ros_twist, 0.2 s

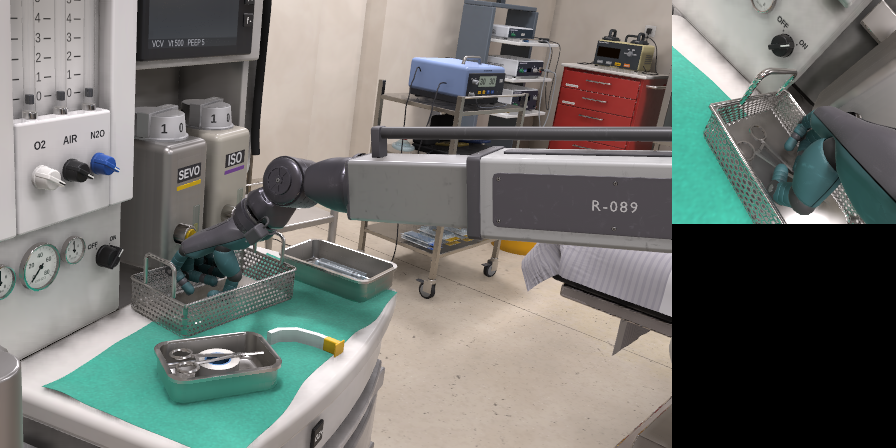R 688 -344 16, 5 -2 -100, 96 -29 5, 6, tips 17 30 104, 18 66 105, 6 36 87, -9 31 79, -18 32 71. Camera 563 635 463, -6 -95 -30, -99 2 11

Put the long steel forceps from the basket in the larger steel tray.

twist: {linear: {x: -0.003, y: 0.001, z: -0.001}, angular: {x: 0.01, y: -0.02, z: -0.06}}
gripper: {position: 0.006}
thumb: {thumb_x: 0.000, thumb_y: 0.000, thumb_z: 0.000}
index: {index_x: 0.000, index_y: 0.000, index_z: 0.000}
middle: {middle_x: 0.000, middle_y: 0.000, middle_z: 0.000}
ring: {ring_x: 0.000, ring_y: 0.000, ring_z: 0.000}
little: {little_x: 0.000, little_y: 0.000, little_z: 0.000}
